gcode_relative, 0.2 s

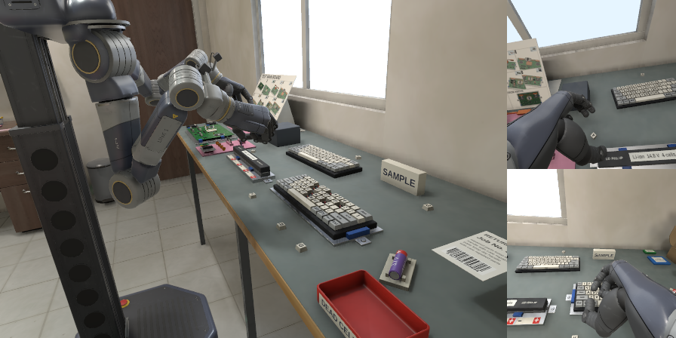R 396 -275 169, 30 49 -82, 93 -34 14, 5, tips 17 32 106, 18 62 108, 6 44 74, -10 40 66, -22 39 60. L 488 136 179, 10 -43 -90, -96 -27 3, 62, tips 15 -8 124, 23 -85 125, 6 -85 125, -10 -40 66, -21 -39 60. Base. Camera 131 -990 363, 30 89 -34, 93 -35 -8

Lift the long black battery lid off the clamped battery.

T1 G91 G1 X8.1 Y1.0 Z-6.8 A-2.7 B-0.6 C7.5 S5.4
T2 G91 G1 X-8.8 Y-40.6 Z-12.1 A0.5 B-0.4 C-5.2 S61.6
